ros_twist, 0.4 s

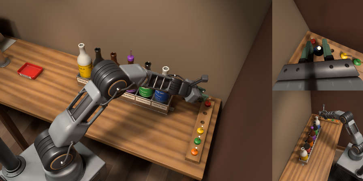R 668 -257 990, 65 -54 -53, -64 -77 0, 27. Camera -84 -461 1844, 52 40 -76, 62 -78 1

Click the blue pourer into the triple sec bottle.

twist: {linear: {x: -0.103, y: 0.126, z: 0.157}, angular: {x: -0.02, y: 0.02, z: 0.12}}
gripper: {position: 0.016}
